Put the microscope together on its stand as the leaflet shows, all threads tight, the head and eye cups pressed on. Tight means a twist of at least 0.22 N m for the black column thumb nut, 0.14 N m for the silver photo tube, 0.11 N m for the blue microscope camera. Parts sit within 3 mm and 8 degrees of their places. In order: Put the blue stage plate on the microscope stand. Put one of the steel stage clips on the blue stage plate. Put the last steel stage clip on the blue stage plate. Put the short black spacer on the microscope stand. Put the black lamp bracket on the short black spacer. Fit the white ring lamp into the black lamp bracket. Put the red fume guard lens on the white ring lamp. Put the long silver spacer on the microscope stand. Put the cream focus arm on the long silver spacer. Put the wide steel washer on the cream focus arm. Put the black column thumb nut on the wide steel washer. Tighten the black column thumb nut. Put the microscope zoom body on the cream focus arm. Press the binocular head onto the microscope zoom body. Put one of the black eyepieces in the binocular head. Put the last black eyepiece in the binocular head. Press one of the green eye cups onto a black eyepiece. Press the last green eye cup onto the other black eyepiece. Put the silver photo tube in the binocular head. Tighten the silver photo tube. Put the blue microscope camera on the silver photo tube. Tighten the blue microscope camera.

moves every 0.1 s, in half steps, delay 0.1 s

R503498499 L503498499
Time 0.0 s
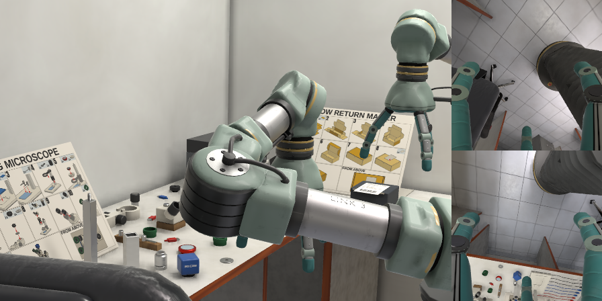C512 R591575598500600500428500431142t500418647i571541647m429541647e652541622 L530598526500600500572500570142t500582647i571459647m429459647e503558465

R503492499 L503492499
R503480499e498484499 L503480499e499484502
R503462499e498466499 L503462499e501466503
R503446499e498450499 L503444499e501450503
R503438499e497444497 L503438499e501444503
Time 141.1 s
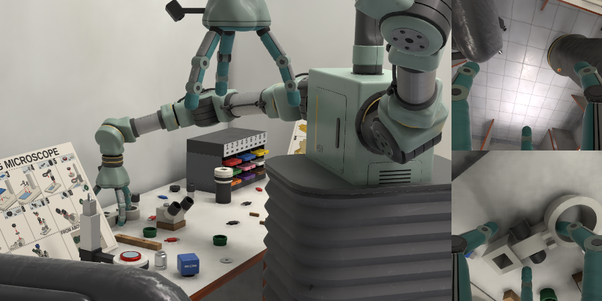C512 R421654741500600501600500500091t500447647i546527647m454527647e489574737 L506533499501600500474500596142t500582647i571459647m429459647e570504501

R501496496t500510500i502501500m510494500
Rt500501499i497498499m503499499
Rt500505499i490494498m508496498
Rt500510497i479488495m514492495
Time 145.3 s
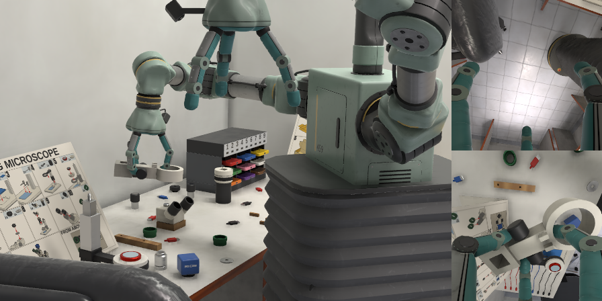C512 R451601671490599498556504417056t500467645i540523647m473512644e485554735 L506533499501600500474500596142t500582647i571459647m429459647e570504501

R491464374495540502500
R480466376492538503500
R467470382492538503500
R459476387492536503500
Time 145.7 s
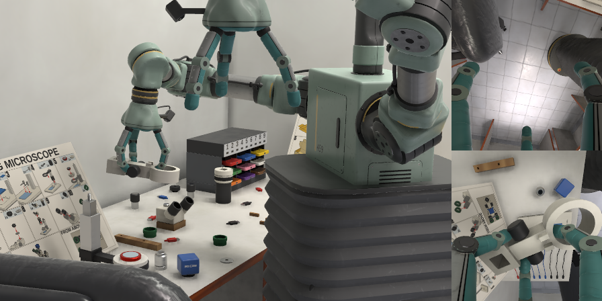C512 R450595648488599498535502406056t500467645i540523647m473512644e474552716 L506533499501600500474500596142t500582647i571459647m429459647e570504501

R455484403495534502500
R457492419495530502500
R463504440495524502500m520499493
R472512457495516502500
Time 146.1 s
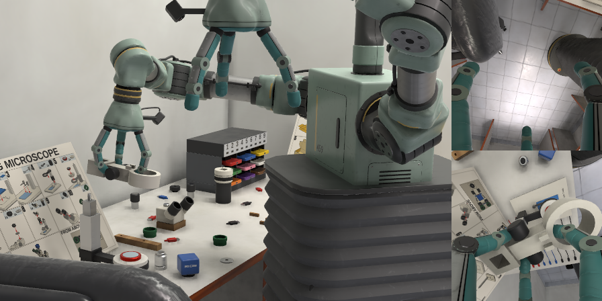C512 R442592629487599498514500401056t500467645i540523647m473512644e468551697 L506533499501600500474500596142t500582647i571459647m429459647e570504501

R485510479497510503500
hold
R501496503
hold
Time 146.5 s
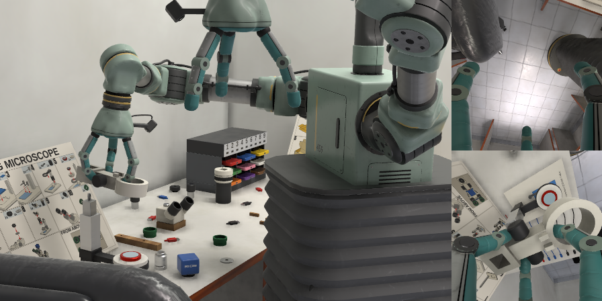C512 R438594623485599497506498400056t500467645i540523647m473512644e467553691 L506533499501600500474500596142t500582647i571459647m429459647e570504501

hold
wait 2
R502496505
hold
hold
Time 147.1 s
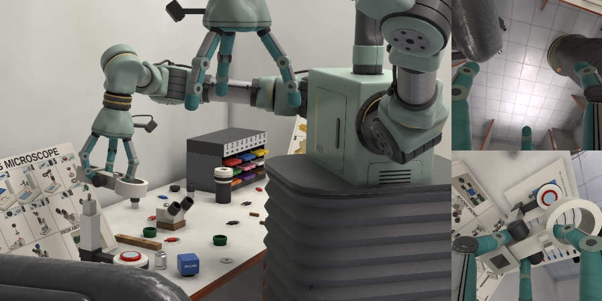C512 R438594623485599497506498400056t500467645i540523647m473512644e467553691 L506533499501600500474500596142t500582647i571459647m429459647e570504501

hold
R505514504
R507534503501502498500
R507544503
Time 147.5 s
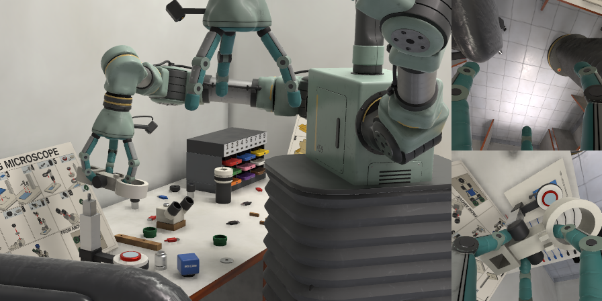C512 R438596623485599497506498400056t500467645i540523647m473512644e467553691 L506533499501600500474500596142t500582647i571459647m429459647e570504501

R506538500
R504528501
R504520501t501511497i470484491m520500493
R503514503
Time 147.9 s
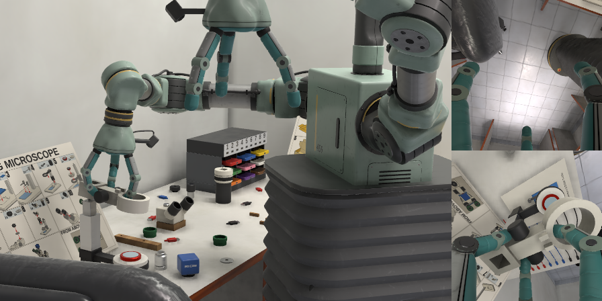C512 R439604623486599497505498400056t500467645i540523647m473512644e467559691 L506533499501600500474500596142t500582647i571459647m429459647e570504501

R501508503
R497502501t500512496i471483491m516493494
R492498499
R490498498499500497500
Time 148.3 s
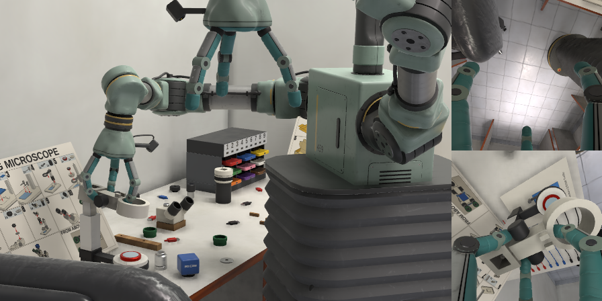C512 R438605623485599497505498400056t500468645i540523647m473512644e467560692 L506533499501600500474500596142t500582647i571459647m429459647e570504501

R489498500500500494500
R493496502503500488500m518495494
R495492502503500486500
R495492502504500484500
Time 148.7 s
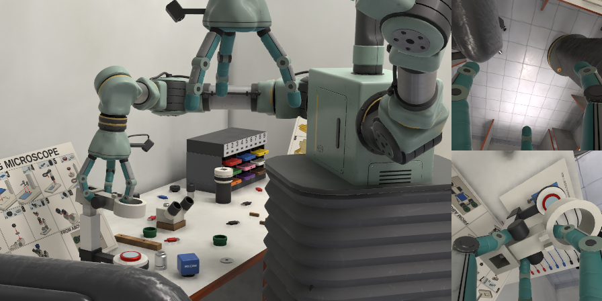C512 R437606623490599498505499400056t500468645i540523647m473511644e466560690 L506533499501600500474500596142t500582647i571459647m429459647e570504501

R497494503504500484500
R499498504503500488500
R500500504501500492500
R502500505
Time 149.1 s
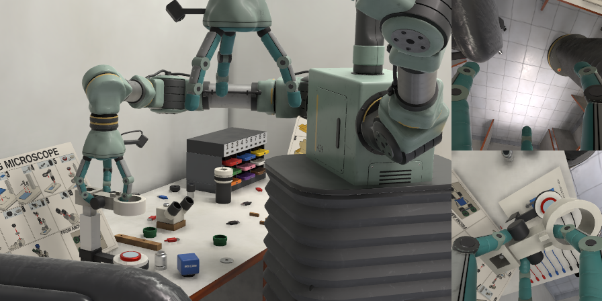C512 R437606623499600500505501400056t500468645i539523647m473511645e466558686 L506533499501600500474500596142t500582647i571459647m429459647e570504501

R502498505
hold
R502496505498502499500i472482491m518496493
hold
hold
